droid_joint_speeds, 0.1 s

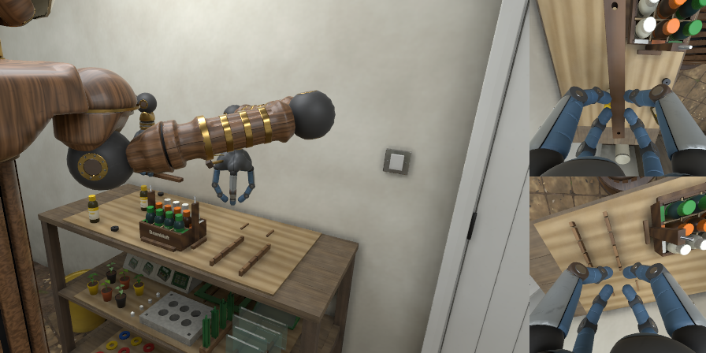R joints 55 103 -94 118 99 -79 31, 599 -236 1050, 0 1 -100, 86 51 1, 33, tips 0 -26 179, 26 1 179, 0 26 179, -26 0 179. L joints 49 99 -93 109 -83 84 -73, 656 213 1053, 1 0 -100, -67 -74 -1, 33, tips 0 28 177, 25 -3 176, 3 -25 176, -26 2 177. Torso joints 325. Base. Camera -371 -839 1497, 85 42 -30, 46 -89 5

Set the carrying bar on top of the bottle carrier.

[0.03, -0.01, 0.00, -0.01, 0.00, -0.01, -0.03, 0.83, 0.000, 0.000, 0.000, 0.000, 0.000, 0.000, 0.000, 0.000, 0.000, 0.000, 0.000, 0.000, -0.28, 0.06, 0.04, 0.22, 0.05, -0.01, 0.50, 0.91, 0.000, 0.000, 0.000, 0.000, 0.000, 0.000, 0.000, 0.000, 0.000, 0.000, 0.000, 0.000, 0.000, 0.000, 0.000, 0.00]
